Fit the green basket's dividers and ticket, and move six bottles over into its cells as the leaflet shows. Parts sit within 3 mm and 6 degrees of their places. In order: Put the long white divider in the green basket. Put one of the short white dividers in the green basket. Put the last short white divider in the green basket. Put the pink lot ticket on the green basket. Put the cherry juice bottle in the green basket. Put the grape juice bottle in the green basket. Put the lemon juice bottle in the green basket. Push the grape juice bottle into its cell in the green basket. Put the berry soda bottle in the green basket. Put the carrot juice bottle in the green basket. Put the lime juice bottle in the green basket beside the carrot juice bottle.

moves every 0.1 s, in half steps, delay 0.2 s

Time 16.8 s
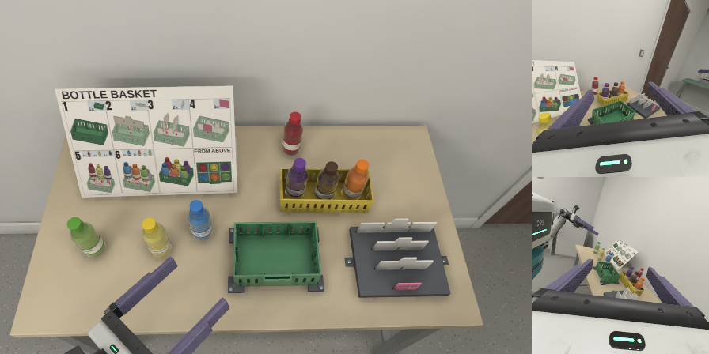C559 R621669278415507553549472583128e661728207 L480678304566507575573468439128e440742222

hold
B502500505
B508500517
B516500532
R498502504 L498502501 B523501546
B528502557
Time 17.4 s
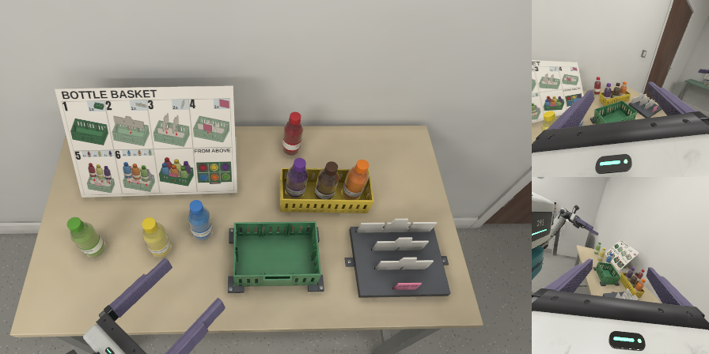C559 R619669283413507550546472584128e661728211 L477678304563507577575468442128e440742221

B532502565
L498500501 B533502567
R500500503 B532502565
B529502560
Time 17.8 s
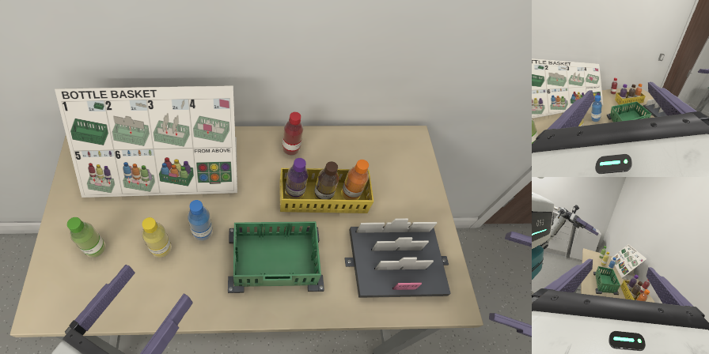C559 R604669308406507533530472591128e659728243 L460678303548507588584468457128e440742216

B524501551
B518501538
R503500498 B511500522
L503500500
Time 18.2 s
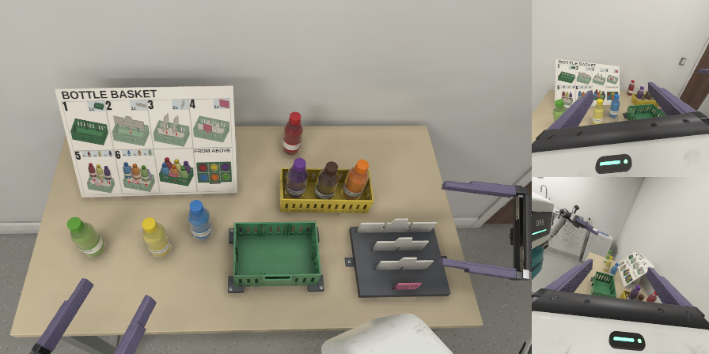C559 R585669330401507516513472595128e651728277 L445678300532507595590468472128e441742210

R505498496
hold
hold
R498502501
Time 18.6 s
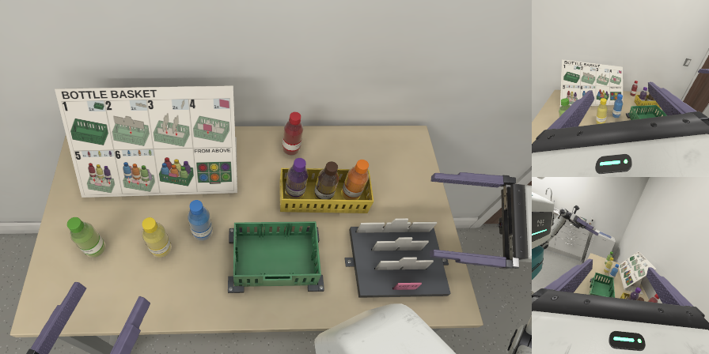C559 R584669332401507514511472595128e649728284 L444678299530507595591468474128e441742208

hold
hold
R500512507498500497460
R503530518494500492460
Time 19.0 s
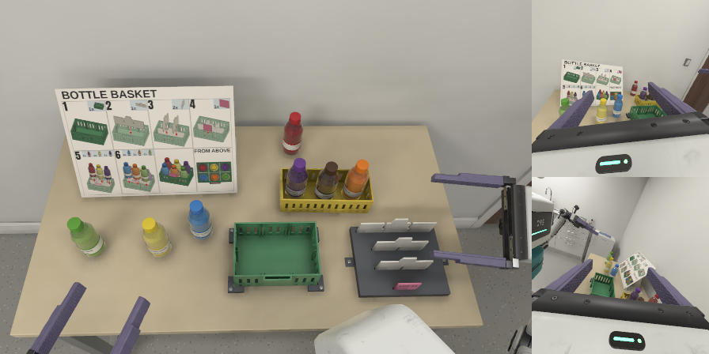C559 R583669332401507514511472595128e649728284 L444678299530507595591468474128e441742208

R506552531491498484460
R509572541487498477460
R512586546485498474460
R515594549485498471460
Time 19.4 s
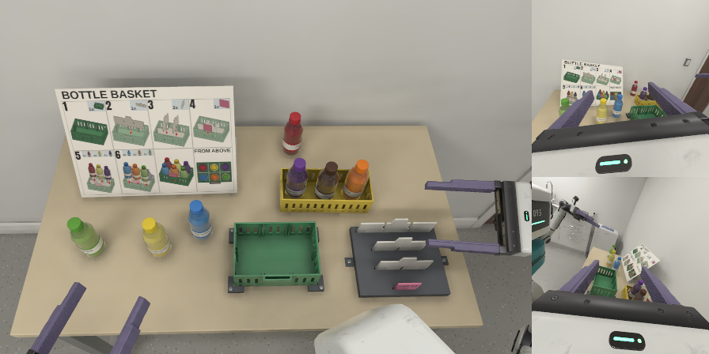C559 R584678338402516512508477597089e650727284 L444678299530507595591468474128e441742208

R516596548485498471460
R519598545485498471461
R521598544487498472500
R523596543488498471500e511470514
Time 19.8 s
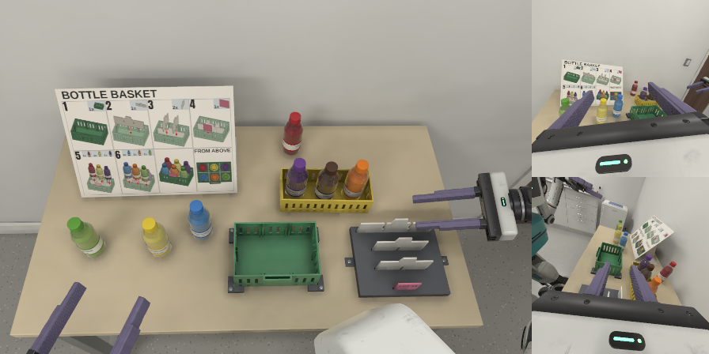C559 R587699348408538506502487599037e653722286 L444678299530507595591468474128e441742208

R525590539489500473500
R525580533490500477500
R515558524492500483500
R509536516496500488500e502488509
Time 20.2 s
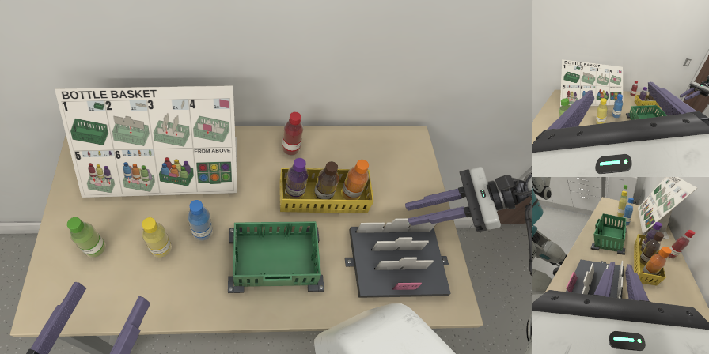C559 R593720357417556500498497600026e654717290 L444678299530507595591468474128e441742208

R506518508e510486500
Re509490496
hold
hold
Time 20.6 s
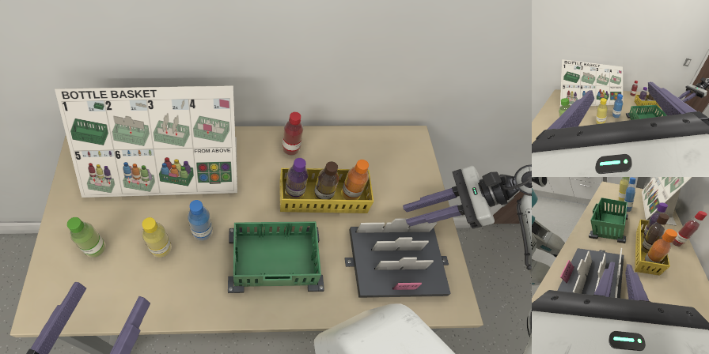C559 R595727360421561498497500600026e654714292 L444678299530507595591468474128e441742208

hold
hold
R494512499
R487524500
R482534499
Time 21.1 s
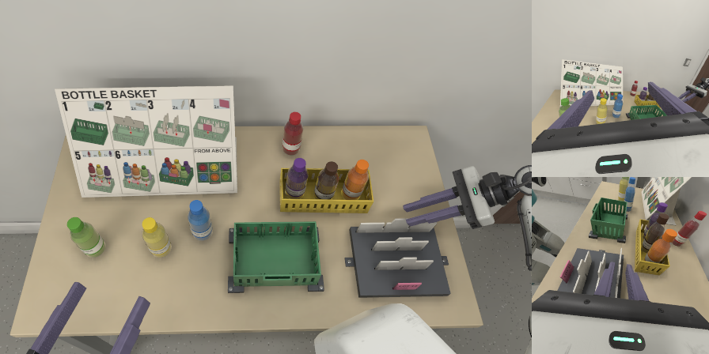C559 R595727360421561498498500600026e654714292 L444678299530507595591468474128e441742208

R480536497
R483530498
R489522498
R494512499
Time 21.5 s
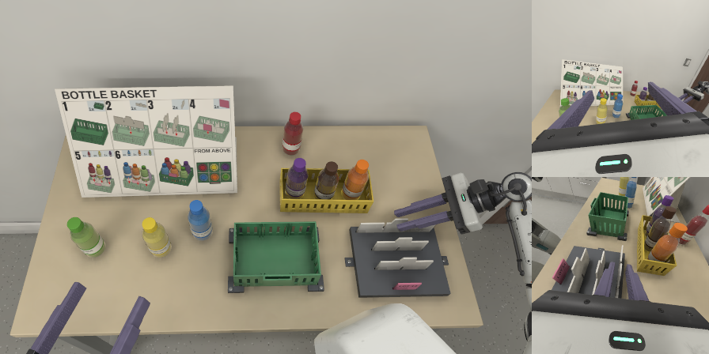C559 R591734360421561498497500600026e654717290 L444678299530507595591468474128e441742208

hold
hold
R500500500500500500474
hold
hold
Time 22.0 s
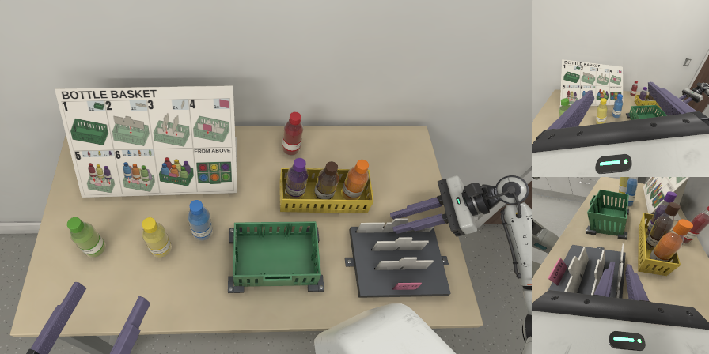C559 R590736359421561498498500600026e653718290 L444678299530507595591468474128e441742208

hold
R500498500
R500488500
R500472500
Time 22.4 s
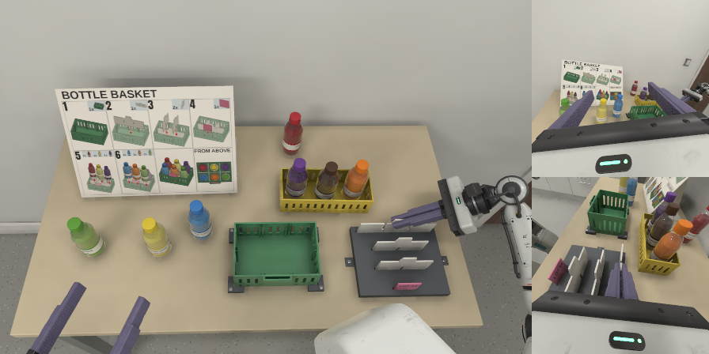C559 R590736360421561498498500600003e653718290 L444678299530507595591468474128e441742208

R500450500
R493434498
R468426491
R441428485
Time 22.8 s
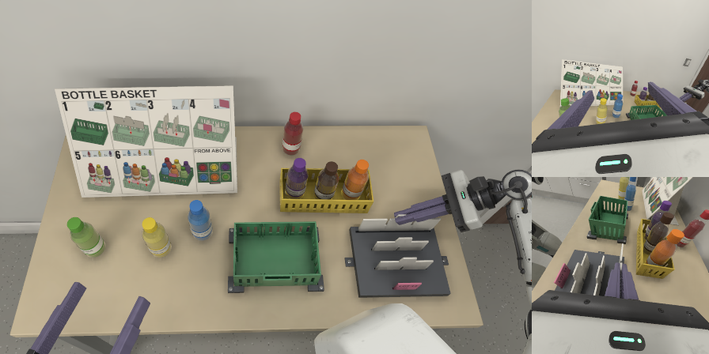C559 R590728360421562498498500600003e653716291 L444678299530507595591468474128e441742208

R417446480500500500500
R403466478
R397480477
R397490477e459518526
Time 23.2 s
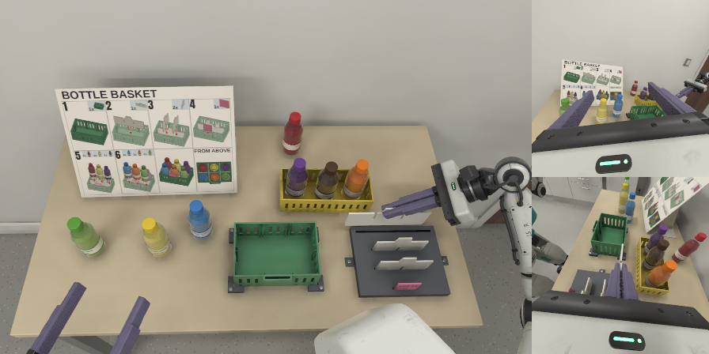C559 R572714355422562498498500600003e649713298 L444678299530507595591468474128e441742208

R398492475e453518528
R396492476e451514528
R396492476
R398494475
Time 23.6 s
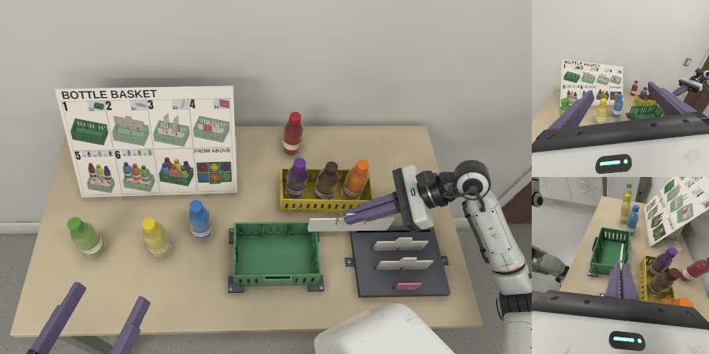C559 R552712350422562498498500600003e642716303 L444678299530507595591468474128e441742208

R396492476
R396494476
R405500477
R417506480
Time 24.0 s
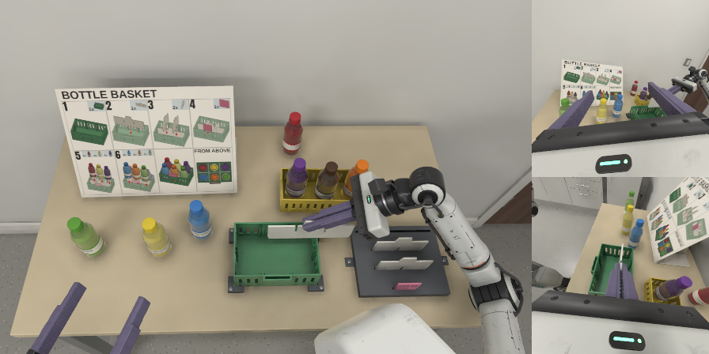C559 R525711344422562498498500600003e626716312 L444678299530507595591468474128e441742208

R449516489
R479524496e485518494
R494518499
hold
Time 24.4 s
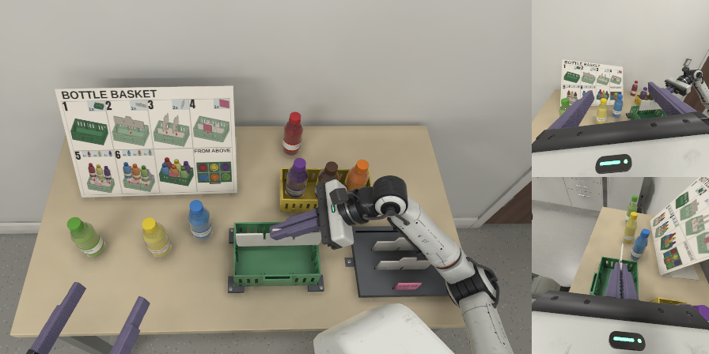C559 R513713341422562498498500600003e618717314 L443678299530507595591468474128e441742208

hold
R501508502
R501514504498500501500
R500518503
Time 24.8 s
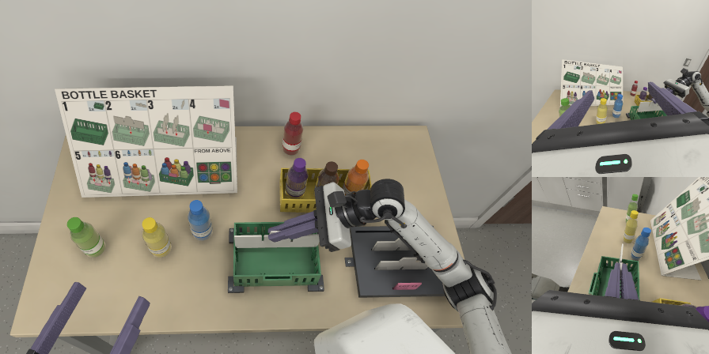C559 R512715341421562498498500600003e618719313 L444678299530507595591468474128e441742208

R500520500
R502522499
R500522500
R500532500
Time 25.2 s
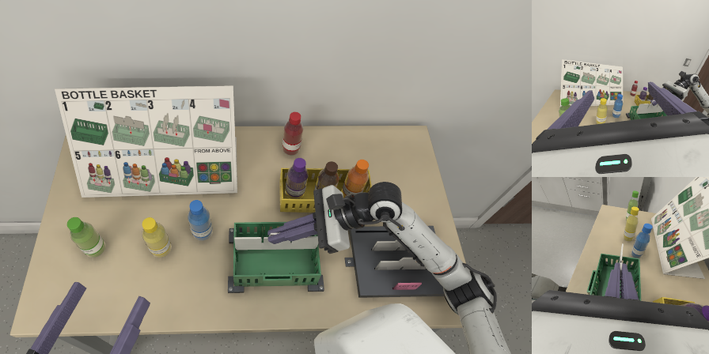C559 R512719342421561498498501600003e618721311 L444678299530507595591468474128e441742208

R500542500
R500546500
R500548500
R500540500
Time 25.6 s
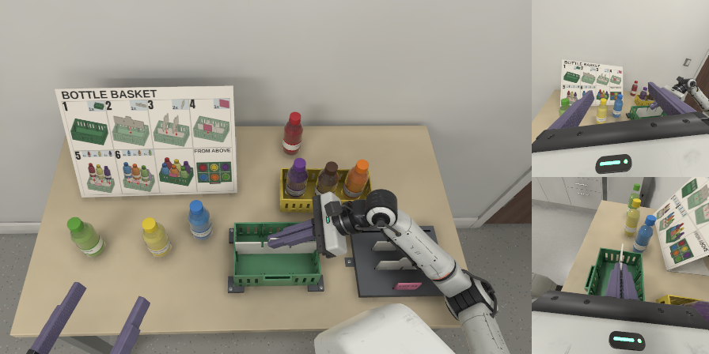C559 R512727342421561498498500600003e620724308 L444678299530507595591468474128e441742208

R500532500
R500522500
R501514502500500500519
hold
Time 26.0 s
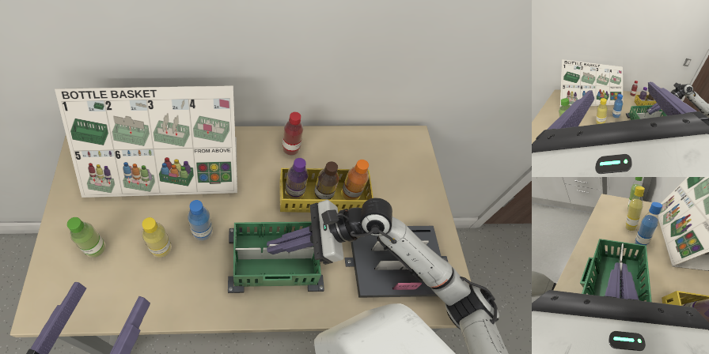C559 R512736342421561498498500600003e621728305 L444678299530507595591468474128e441742208

R502502499
hold
hold
hold
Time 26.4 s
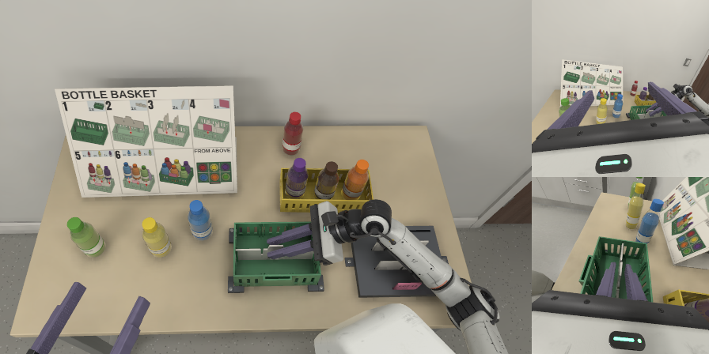C559 R513737342421561498498500600022e621728304 L444678299530507595591468474128e441742208

hold
R506488501
R516472501500500500504
R531454501
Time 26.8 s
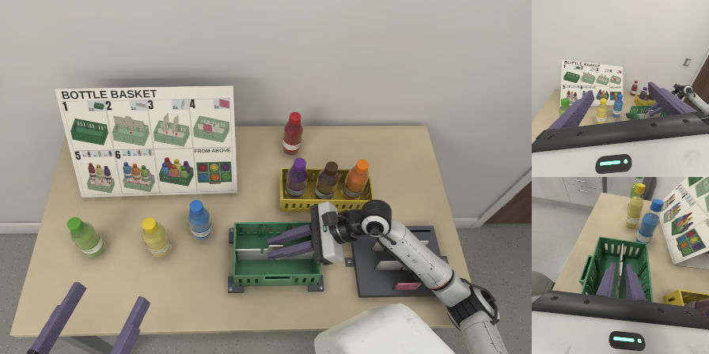C559 R513736342421561498498501600022e621728304 L444678299530507595591468474128e441742208

R547442502
R572456506e541484494
R592476508
R602492508499500498500
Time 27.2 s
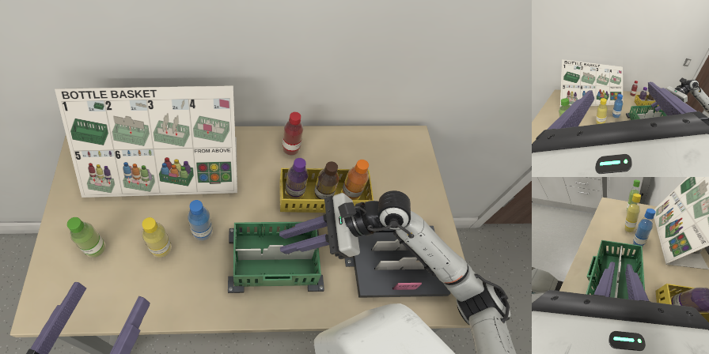C559 R521726342421561498498500600026e626724306 L444678299530507595591468474128e441742208

R602498508500500497500
R602502508
R603504507
R603504507499500498500
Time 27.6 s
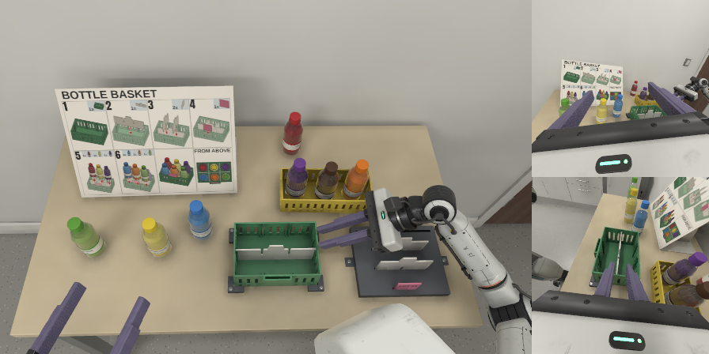C559 R544724344422562499498500600026e640722300 L444678299530507595591468474128e441742208

R603504507e547484462
R603506507500498497500
R602506505
R602506505
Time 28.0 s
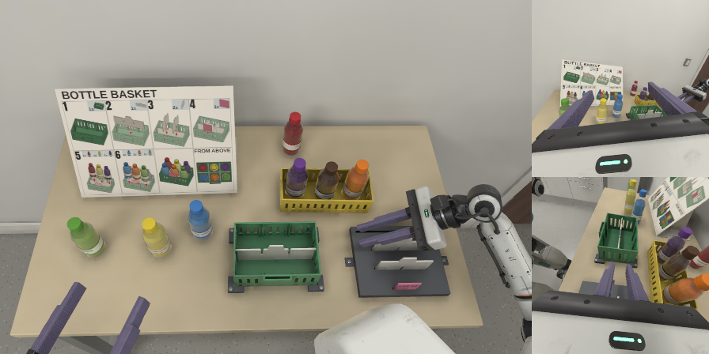C559 R567725346422562499498500600026e653718290 L444678299530507595591468474128e441742208

R602506505498500497500
R595506506
R584506504500500497500
R562504503
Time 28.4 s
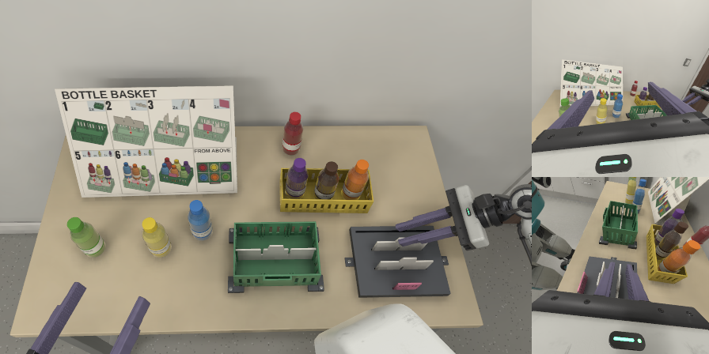C559 R590726347423563498498500600026e662713282 L444678299530507595591468474128e441742208

R538504501
R518504501
hold
hold
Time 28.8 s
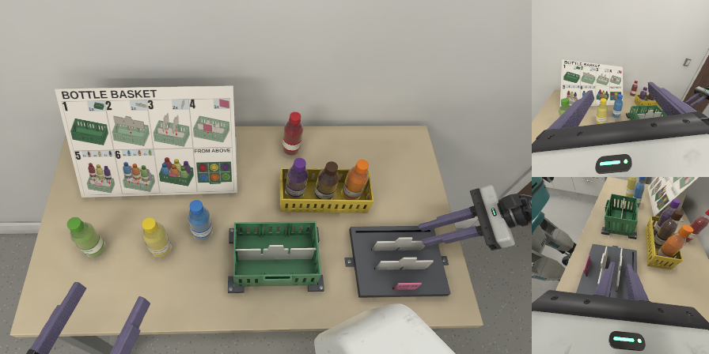C559 R602727347423564499498500600026e665709278 L444678299530507595591468474128e441742208

hold
R496512501
R490528500
R487540500
R486542501
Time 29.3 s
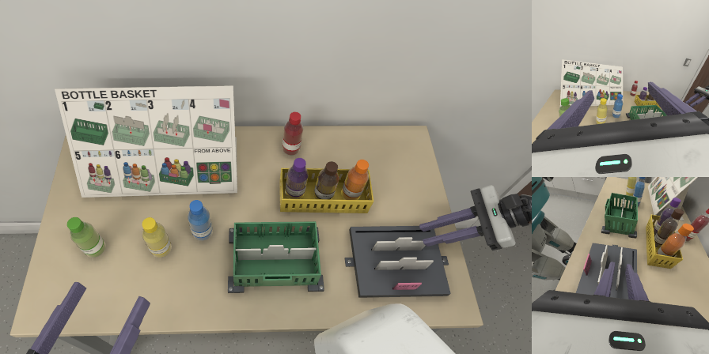C559 R602728347423564499498500600026e665710278 L444678299530507595591468474128e441742208

R487536500
R490526500
R494514499499500498500
hold
